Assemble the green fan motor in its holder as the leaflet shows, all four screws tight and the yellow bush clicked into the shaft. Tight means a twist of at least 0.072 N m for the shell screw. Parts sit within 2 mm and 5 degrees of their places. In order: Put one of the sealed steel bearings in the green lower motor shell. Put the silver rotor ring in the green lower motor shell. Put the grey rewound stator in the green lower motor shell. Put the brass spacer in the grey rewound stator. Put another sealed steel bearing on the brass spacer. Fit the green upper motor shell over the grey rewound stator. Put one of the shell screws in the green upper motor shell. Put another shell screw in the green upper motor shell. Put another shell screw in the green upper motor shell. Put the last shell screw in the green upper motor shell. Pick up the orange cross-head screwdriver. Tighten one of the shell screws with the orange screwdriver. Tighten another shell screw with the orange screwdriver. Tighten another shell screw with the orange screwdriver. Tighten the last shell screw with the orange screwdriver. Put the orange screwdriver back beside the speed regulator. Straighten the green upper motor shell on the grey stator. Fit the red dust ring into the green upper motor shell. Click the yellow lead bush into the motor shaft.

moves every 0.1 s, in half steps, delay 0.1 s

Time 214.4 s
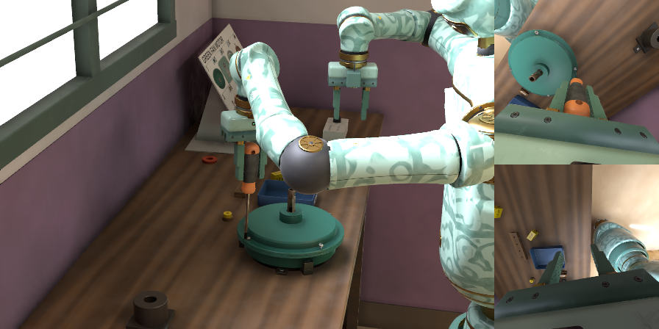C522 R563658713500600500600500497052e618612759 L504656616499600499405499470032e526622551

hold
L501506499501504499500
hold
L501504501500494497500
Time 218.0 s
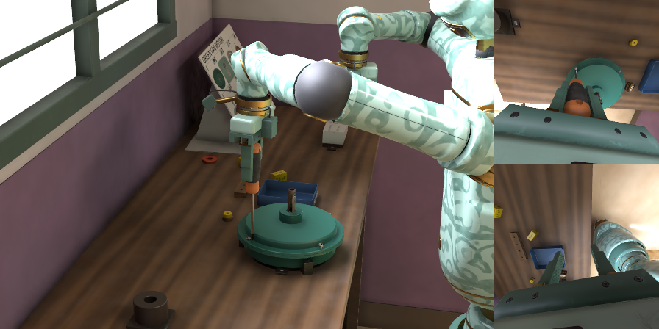C522 R563658713500600500600500497052e618613759 L505656618500600500538500593032e531592551

L500504500500508500500
L501504501500530500500
L503504500500558500500
L503506500500590500500
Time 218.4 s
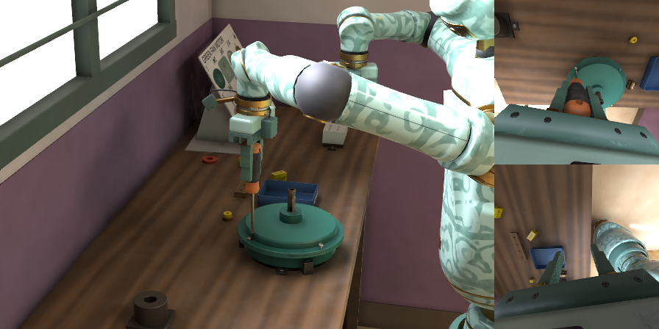C522 R563658713500600500600500497052e618613759 L505656618500600500545500589032e530593551

L504506498499606499500
L501506499499574499500
L500506497499530499500
hold
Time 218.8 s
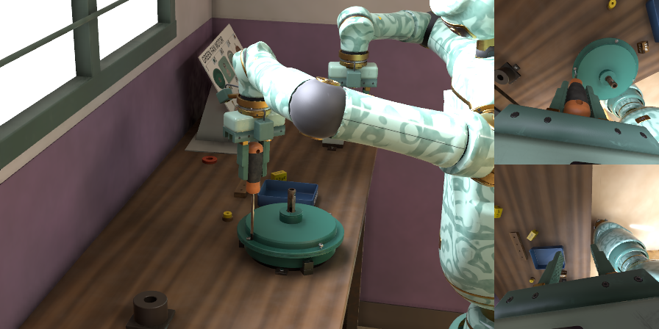C522 R563658713500600500600500497052e618613759 L505656618500600500588500548032e529599549

hold
L500506497500520500500
L500506497500542500500
L503506497497578500500
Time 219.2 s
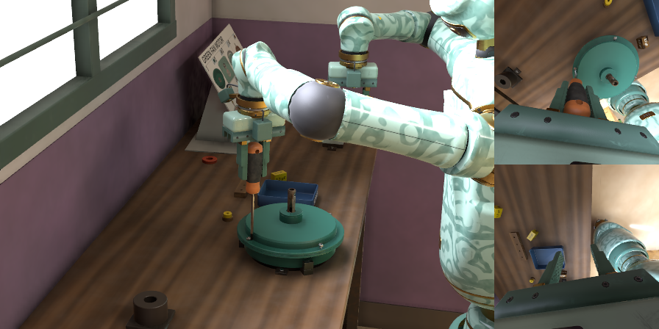C522 R563658713500600500600500497052e618613759 L505656618500600501591499542032e529599549

L503506497497598500500
L500506497497572500500
hold
hold
